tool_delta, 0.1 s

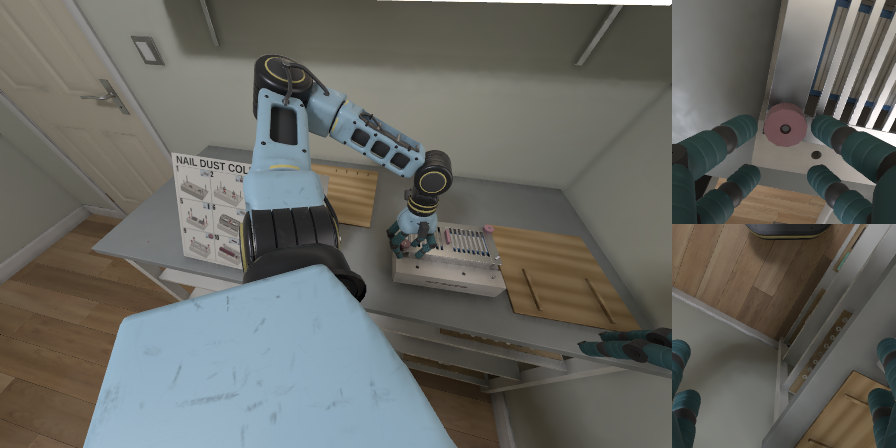R 348 303 8, 0 100 0, -30 0 95, 112, tips 19 -66 131, 19 66 131, -19 66 131, -19 -66 131. L 183 477 333, 0 100 -9, 100 0 3, 32, tips 19 24 132, 19 -24 131, -19 -24 131, -19 24 131. Base. Head 72 49. Camera 577, 0 75 66, 100 0 0

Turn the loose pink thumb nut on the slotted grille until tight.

R500500500 L503510500494500433499t500500500i500500500m500500500r500499500 B500500500
